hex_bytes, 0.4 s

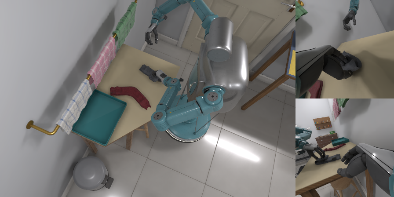R 172 1334 1032, 32 55 -77, -87 -16 -47, 26, tips 15 26 124, 21 67 125, 4 67 125. L 202 1389 770, -20 95 24, 61 31 -73, 27, tips 15 -25 124, 21 -67 125, 4 -68 125. Base. Camera 2213, 9 91 40, 100 -10 0

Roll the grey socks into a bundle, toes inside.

800800800800800800B9B8008008008008008008008008007FC7C681E9B17E8809D898037CD80180084B801800829800800800800
